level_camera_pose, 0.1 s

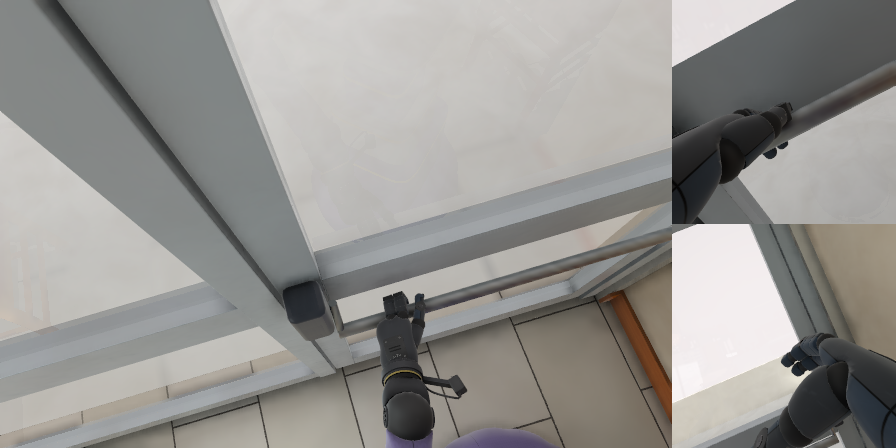R 687 557 28, -89 27 38, 28 -35 89, 83, tips 17 -11 104, 26 92 107, 7 92 107. L 53 919 173, 16 90 39, 33 33 -89, 0, tips 58 -81 68, 26 -78 102, 7 -78 102. Camera 1894, -8 93 37, 100 8 0
R672639257411527538528465589083t500500500i500500500m500500500 L513730293516590539533533411000t500500500i500500500m500500500

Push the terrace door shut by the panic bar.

R672639257412527538528465589083 L513733293515592537533530410000t503504504i500498500m500502501
